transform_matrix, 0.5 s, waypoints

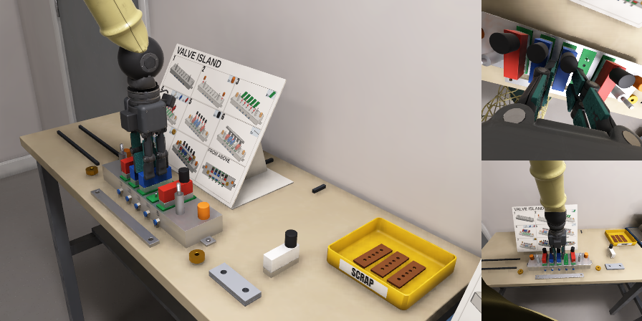R 568 -290 99, 0 1 -100, -14 -99 0, 28. Camera 17 -1045 570, 66 60 -45, 67 -74 0
matrix: 0.990 -0.139 -0.003 0.568 -0.139 -0.990 0.005 -0.290 -0.004 -0.005 -1.000 0.099; gripper: 0.028

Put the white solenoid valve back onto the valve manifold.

matrix: 0.990 -0.139 -0.004 0.569 -0.139 -0.990 0.004 -0.349 -0.005 -0.003 -1.000 0.151; gripper: 0.035
